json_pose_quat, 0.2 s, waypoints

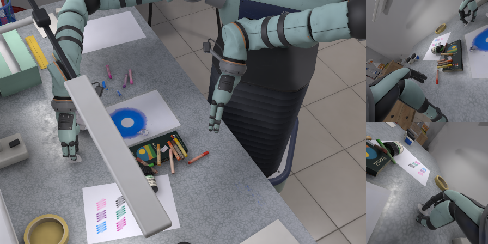R 632 -400 12, 3 1 -100, 97 26 3, 5, tips 17 29 104, 17 55 105, 6 37 62. L 457 -75 86, 0 0 -100, -100 0 0, 81, tips 13 10 103, 18 -89 104, 3 -89 105. Camera 1223 18 963, -62 -15 -77, -28 96 4
{"right": {"position": [0.632, -0.400, 0.012], "rotation": [0.008, 0.608, 0.794, 0.015], "gripper": 0.005, "thumb": [0.017, 0.029, 0.104], "index": [0.017, 0.055, 0.105], "middle": [0.006, 0.037, 0.062]}, "left": {"position": [0.457, -0.075, 0.086], "rotation": [0.002, -0.707, 0.707, 0.001], "gripper": 0.081, "thumb": [0.013, 0.010, 0.103], "index": [0.018, -0.089, 0.104], "middle": [0.003, -0.089, 0.105]}}

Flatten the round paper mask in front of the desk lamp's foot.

{"right": {"position": [0.632, -0.400, 0.014], "thumb": [0.018, 0.028, 0.104], "middle": [0.005, 0.037, 0.062]}, "left": {"position": [0.458, -0.074, 0.086]}}
